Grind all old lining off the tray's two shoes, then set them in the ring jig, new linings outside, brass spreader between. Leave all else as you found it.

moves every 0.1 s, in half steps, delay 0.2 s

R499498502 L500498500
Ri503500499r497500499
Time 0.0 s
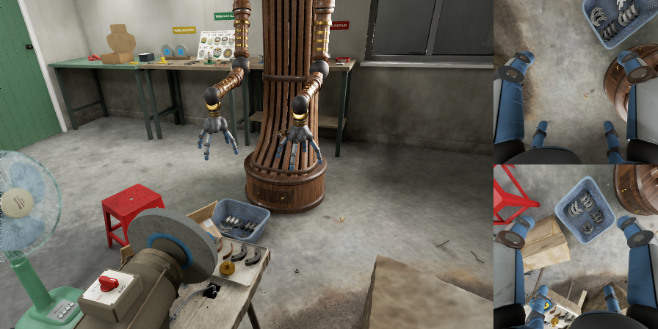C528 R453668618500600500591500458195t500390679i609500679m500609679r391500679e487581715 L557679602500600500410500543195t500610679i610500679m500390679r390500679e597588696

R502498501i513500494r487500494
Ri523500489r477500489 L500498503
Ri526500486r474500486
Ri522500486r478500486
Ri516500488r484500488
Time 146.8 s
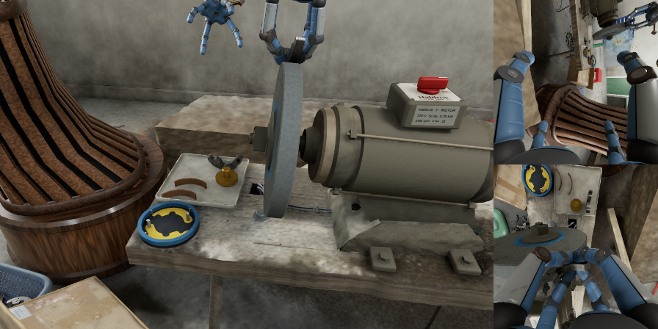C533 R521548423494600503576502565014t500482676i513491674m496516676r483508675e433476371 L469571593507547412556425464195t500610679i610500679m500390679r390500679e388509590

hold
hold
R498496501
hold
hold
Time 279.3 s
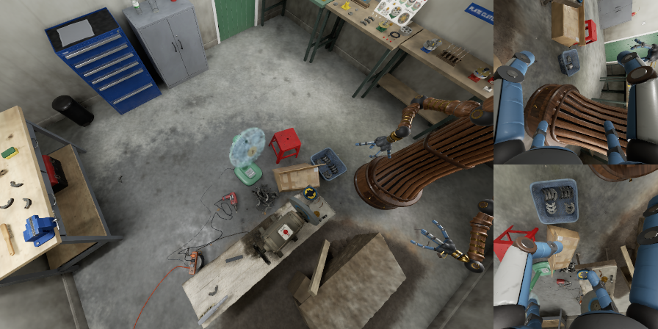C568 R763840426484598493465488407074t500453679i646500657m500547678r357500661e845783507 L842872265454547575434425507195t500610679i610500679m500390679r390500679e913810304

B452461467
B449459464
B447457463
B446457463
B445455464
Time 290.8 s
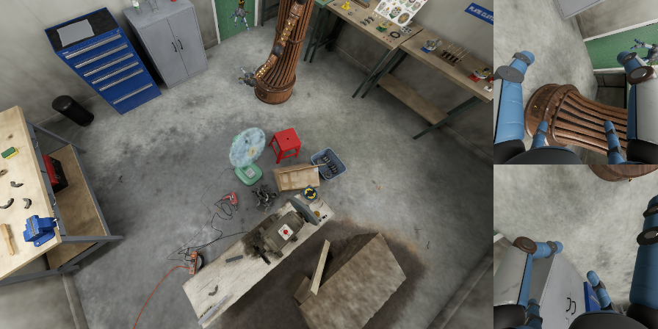C568 R464840849483598498439488422074t500453679i646500657m500547678r357500661e566784902 L491872671479547586439425526195t500610679i610500679m500390679r390500679e571809687

B541492510
B545491511
B548490512
B551490513
B554490514
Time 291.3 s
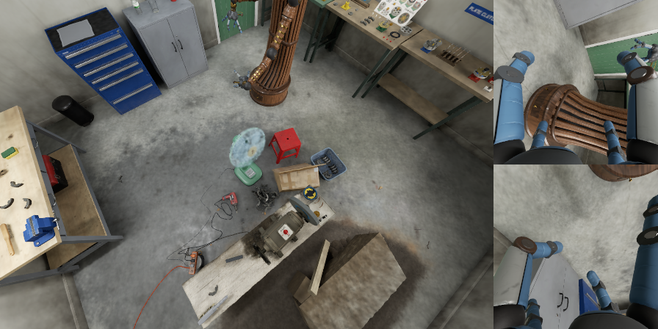C568 R440840834483598498442488420074t500453679i646500657m500547678r357500661e540784891 L474872657476547585438425524195t500610679i610500679m500390679r390500679e554809676

B556489514
B558488514
B561488515
B563488516
B563488516
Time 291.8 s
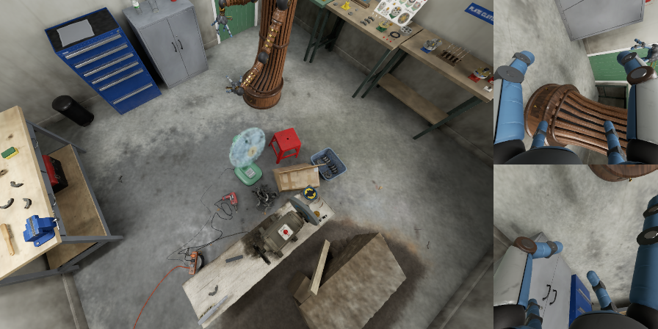C568 R409840812483598497446488417074t500453679i646500657m500547678r357500661e506784874 L453872638471547583437425521195t500610679i610500679m500390679r390500679e531809660

B564488516
B564488516
B564488516
B564488515
B564488515
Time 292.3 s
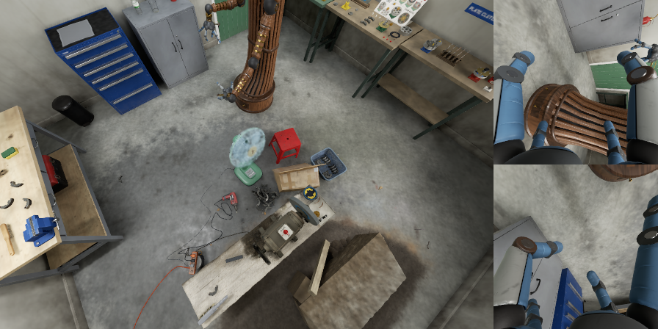C568 R376840786483598496451488413074t500453679i646500657m500547678r357500661e468784853 L430872614466547581436425517195t500610679i610500679m500390679r390500679e506809642

B562488516
B560488516
B559488515
B557489514
B555489513
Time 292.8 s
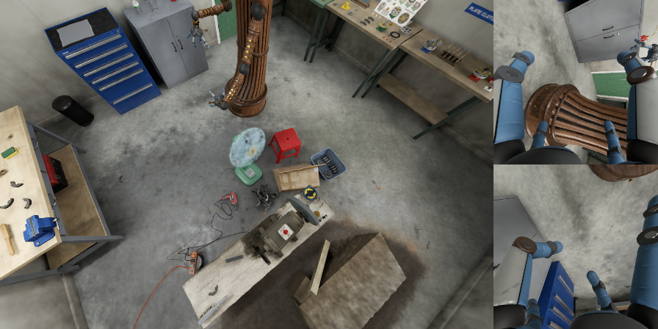C568 R345840758483598495457488411074t500453679i646500657m500547678r357500661e434784831 L409872590461547579435425513195t500610679i610500679m500390679r390500679e484809622

B552490512
B549490512
B545491512
B541492511
B537493509
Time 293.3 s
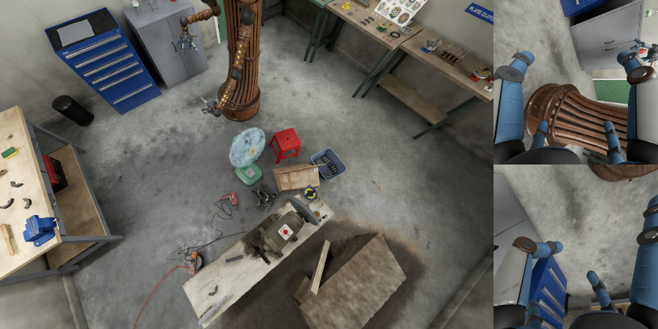C568 R321840734484598494461488409074t500453679i646500657m500547678r357500661e406784812 L393872569458547577434425510195t500610679i610500679m500390679r390500679e466810605

B534493508
B530494507
B525495506
B520496505
B516497504
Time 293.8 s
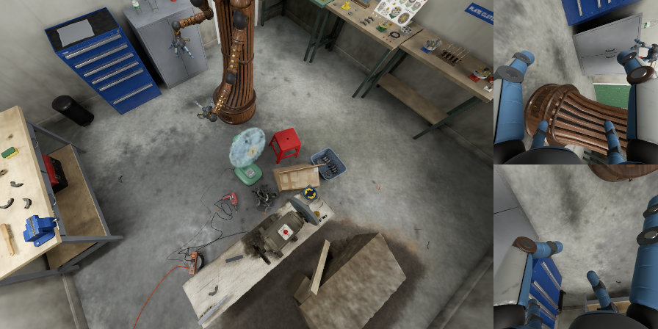C568 R306840719484599493464488408074t500453679i646500657m500547678r357500661e389784798 L383872556455547576434425508195t500610679i610500679m500390679r390500679e455810594

B511498503
B506498502
B503499501
B504499500
B508498500
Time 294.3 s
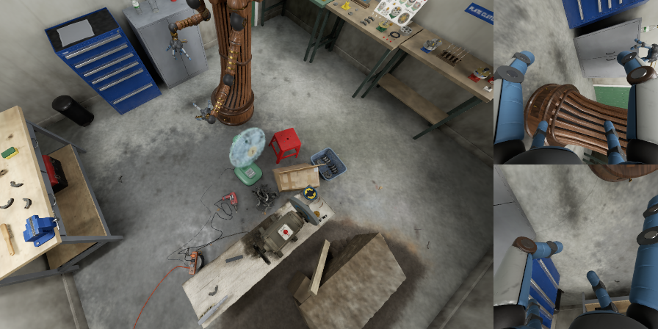C568 R302840714484598493465488407074t500453679i646500657m500547678r357500661e384784794 L380872552455547576434425507195t500610679i610500679m500390679r390500679e452810590

B513497500
B517495500
B522494500
B526493501
B530492501
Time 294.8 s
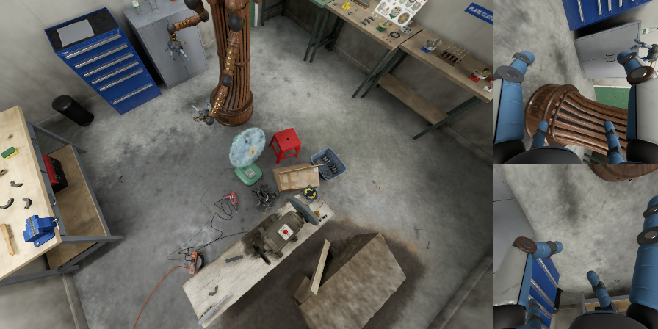C568 R295840709484598493465488407074t500453679i646500657m500547678r357500661e377784789 L374872547455547576434425507195t500610679i610500679m500390679r390500679e446809585

B534490501
B538490500
B542489501
B545488501
B548486501
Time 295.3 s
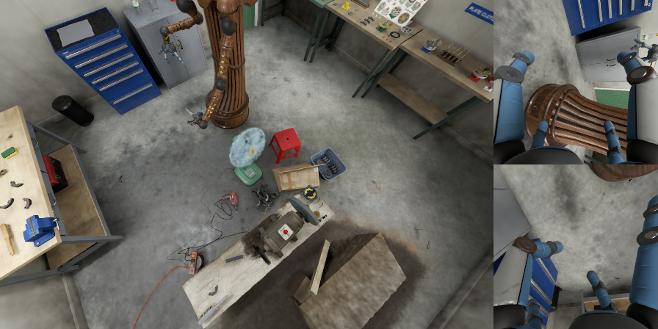C568 R280840696484598493465488407074t500453679i646500657m500547678r357500661e361784777 L359872535454547575434425507195t500610679i610500679m500390679r390500679e430809573

B551486501
B554485501
B557485501
B559484501
B561484501
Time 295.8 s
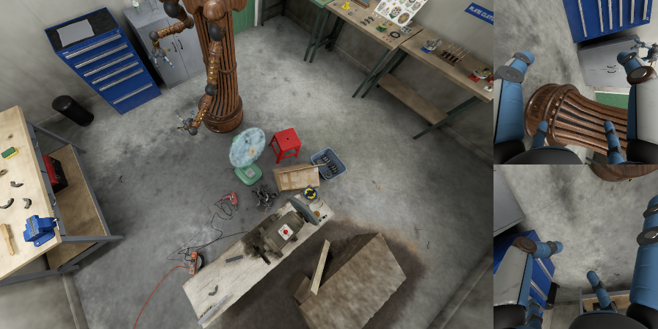C568 R256840678484598493465488407074t500453679i646500657m500547678r357500661e337784759 L336872516454547575434425507195t500610679i610500679m500390679r390500679e407809555

B562483501
B563483501
B563482502
B564482502
B564483501
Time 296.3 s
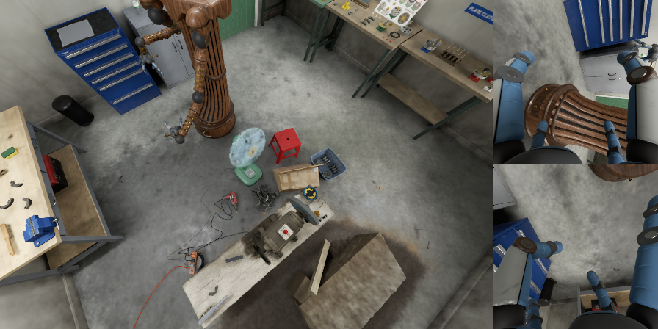C568 R228840655484598493466488407074t500453679i646500657m500547678r357500661e309784737 L309872494454547575434425506195t500610679i610500679m500390679r390500679e380809534

B564483501
B564483501
B563483501
B562483501
B560483502
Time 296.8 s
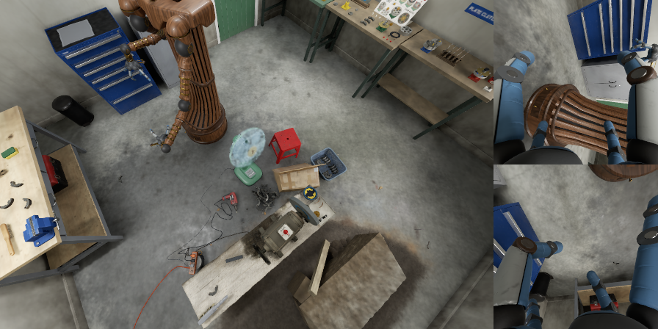C568 R200840632484598493466488407074t500453679i646500657m500547678r357500661e281784714 L281872471453547575434425506195t500610679i610500679m500390679r390500679e352809511

B558484502
B556485501
B554486501
B551486501
B548487501
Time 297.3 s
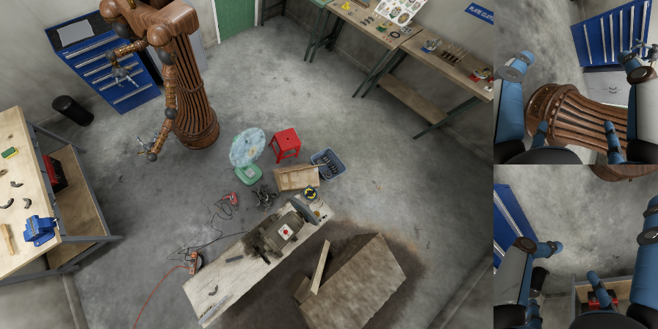C568 R174840611484598493467488407074t500453679i646500657m500547678r357500661e255784693 L256872451453547575434425506195t500610679i610500679m500390679r390500679e327809491

B545488501
B541489501
B538489500
B534490500
B530492501
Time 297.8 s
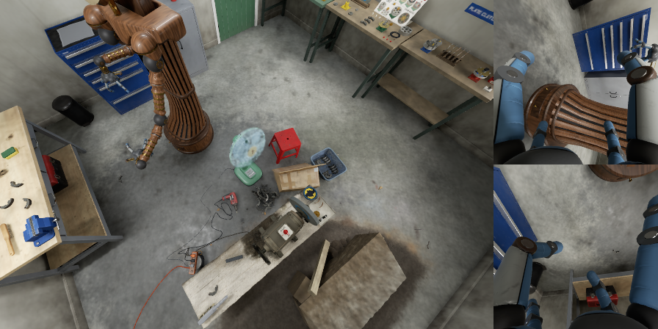C568 R155840595484598493467488406074t500453679i646500657m500547678r357500661e235784678 L237872435453547574434425505195t500610679i610500679m500390679r390500679e308810475

B525493501
B521494500
B516496500
B512497500
B508498500
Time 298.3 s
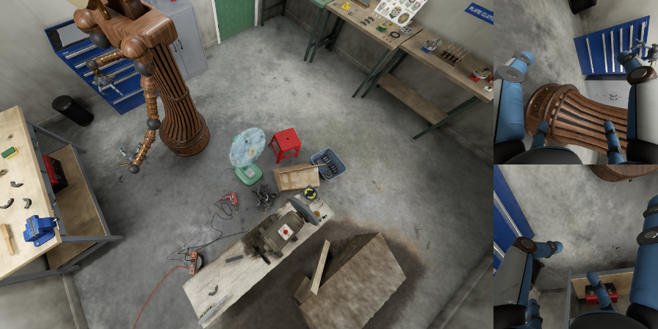C568 R144840586484598493467488406074t500453679i646500657m500547678r357500661e224784669 L227872426453547574434425505195t500610679i610500679m500390679r390500679e298810467

hold
B503500500
B507501501
B514502501
B520503500
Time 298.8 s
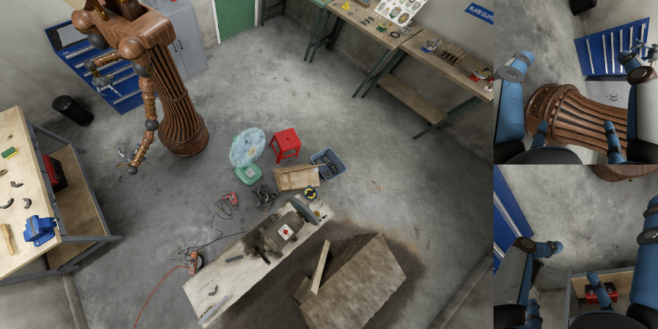C568 R142840584484598493467488406074t500453679i646500657m500547678r357500661e222784666 L225871424453547574434425505195t500610679i610500679m500390679r390500679e296810464

B526504500
B531505501
B536505501
B540506501
B545506501
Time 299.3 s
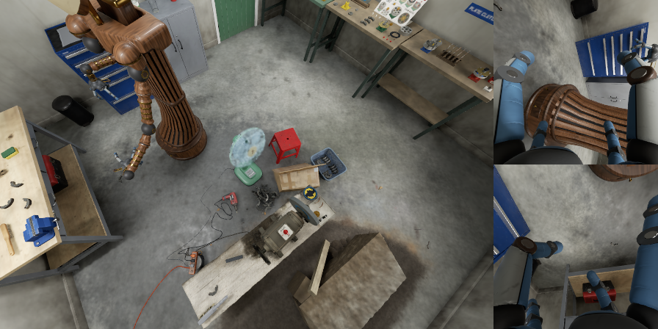C568 R135840570484598493467488406074t500453679i646500657m500547678r357500661e215784653 L219872411452547574434425505195t500610679i610500679m500390679r390500679e289809451

B549507501
B552507501
B555508501
B557508501
B559509501
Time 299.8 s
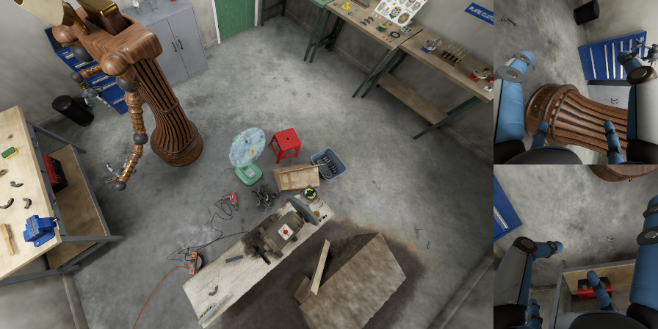C568 R121840542484598493468488406074t500453679i646500657m500547678r357500661e202784628 L205872383452547574434425505195t500610679i610500679m500390679r390500679e277809427

B561509501
B563509501
B563509501
B563509501
B562509501
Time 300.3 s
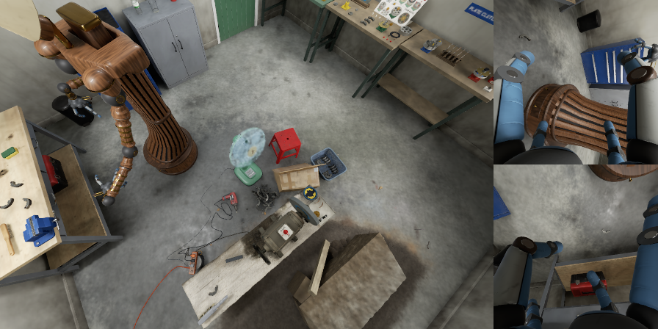C568 R107840515484598493468488406074t500453679i646500657m500547678r357500661e186784598 L192872356452547574434425505195t500610679i610500679m500390679r390500679e262809397

B561509502
B559509502
B557509501
B555508501
B552507501
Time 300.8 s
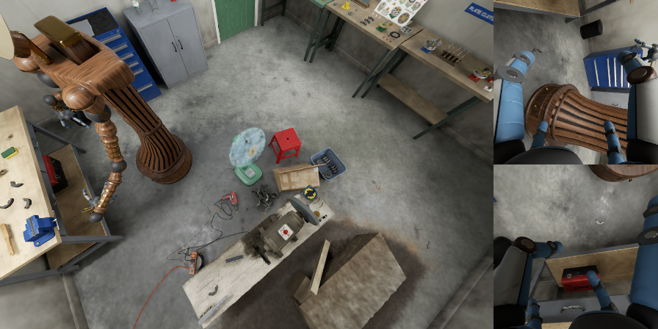C568 R091840481484598493468488406074t500453679i646500657m500547678r357500661e171784568 L176872323451547574434425504195t500610679i610500679m500390679r390500679e248809367

B548507501
B543506501
B539506501
B534505500
B529504500
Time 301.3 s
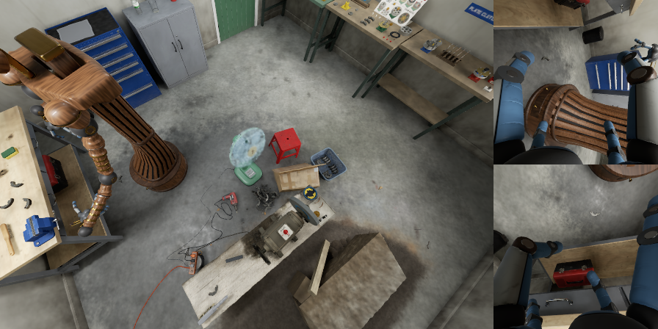C568 R081840461484598493469488406074t500453679i646500657m500547678r357500661e159784545 L167872302451547573434425504195t500610679i610500679m500390679r390500679e237810344

B524503501
B519503501
B513502500
B507501500
hold
